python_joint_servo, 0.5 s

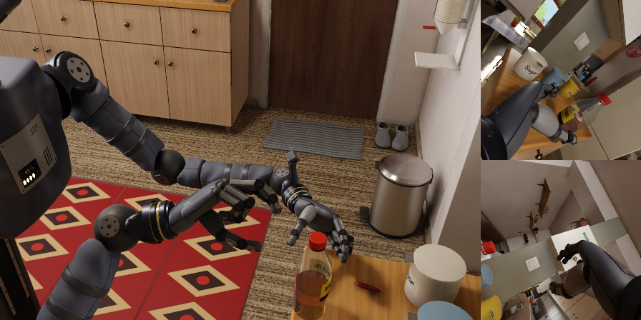R joints 38 29 -34 126 -11 -51 11, 608 -120 1220, 95 -13 -30, 32 57 76, 48, tips 15 15 124, 24 78 125, 6 78 125, -10 40 66, -21 39 59. L joints 36 11 -10 64 94 -50 10, 688 75 1007, 0 -100 -7, -100 0 0, 94, tips 15 7 124, 21 -102 125, 4 -101 125, -13 -102 122, -28 -101 104. Torso joints 736. Camera 703 -639 1714, -20 79 -58, 97 25 0
right.servo_j([0.671, 0.511, -0.597, 2.195, -0.191, -0.884, 0.198])
right.gripper.move(0.048)
right.move_thumb(0.015, 0.015, 0.124)
right.move_index(0.024, 0.078, 0.125)
right.move_middle(0.006, 0.078, 0.125)
right.move_ring(-0.010, 0.040, 0.066)
right.move_little(-0.021, 0.039, 0.059)
left.servo_j([0.620, 0.193, -0.170, 1.111, 1.639, -0.881, 0.183])
left.gripper.move(0.094)
left.move_thumb(0.015, 0.007, 0.124)
left.move_index(0.021, -0.102, 0.125)
left.move_middle(0.004, -0.101, 0.125)
left.move_ring(-0.013, -0.102, 0.122)
left.move_little(-0.028, -0.101, 0.104)
torso.move(0.736)

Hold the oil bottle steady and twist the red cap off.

right.servo_j([0.886, 0.276, -0.521, 2.005, 0.176, -1.363, 0.319])
right.move_index(0.024, 0.079, 0.125)
right.move_middle(0.006, 0.079, 0.125)
right.move_ring(-0.010, 0.040, 0.067)
left.move_thumb(0.015, 0.008, 0.124)
